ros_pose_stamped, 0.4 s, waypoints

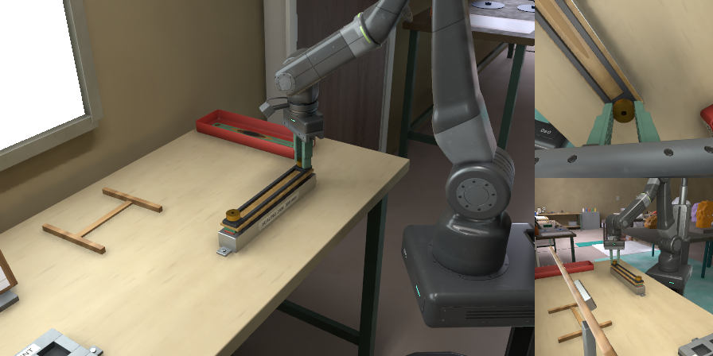R 396 -224 79, 0 0 -100, 44 -90 0, 26. Base. Camera 458 975 705, 2 -87 -49, -100 0 -3
pose: {position: {x: 0.3956, y: -0.2245, z: 0.0787}, orientation: {x: 0.974, y: 0.225, z: -0.002, w: 0.001}}
gripper: {position: 0.0259}
base: {forward: 0.0000, left: 0.0000, turn_left: 0.000}

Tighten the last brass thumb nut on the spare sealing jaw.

pose: {position: {x: 0.3960, y: -0.2239, z: 0.0782}, orientation: {x: 0.995, y: -0.097, z: -0.002, w: 0.001}}
gripper: {position: 0.0408}
base: {forward: 0.0001, left: 0.0000, turn_left: 0.000}
